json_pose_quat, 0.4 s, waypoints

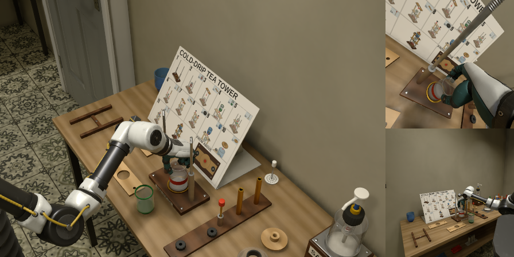R 514 -472 104, 0 -2 -100, 90 -44 1, 40, tips 16 19 124, 24 74 125, 6 74 125, -10 43 56, -22 42 51. Base. Camera -324 -979 1148, 65 36 -67, 48 -88 0
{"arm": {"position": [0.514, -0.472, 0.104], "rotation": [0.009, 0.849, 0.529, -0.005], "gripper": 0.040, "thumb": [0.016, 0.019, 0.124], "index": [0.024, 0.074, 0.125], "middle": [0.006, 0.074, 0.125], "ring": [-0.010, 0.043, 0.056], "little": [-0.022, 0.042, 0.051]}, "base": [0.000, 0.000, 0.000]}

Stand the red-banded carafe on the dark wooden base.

{"arm": {"position": [0.513, -0.472, 0.101], "gripper": 0.025, "thumb": [0.017, 0.039, 0.120], "index": [0.023, 0.065, 0.124], "middle": [0.006, 0.063, 0.122], "ring": [-0.011, 0.042, 0.056], "little": [-0.021, 0.041, 0.052]}}
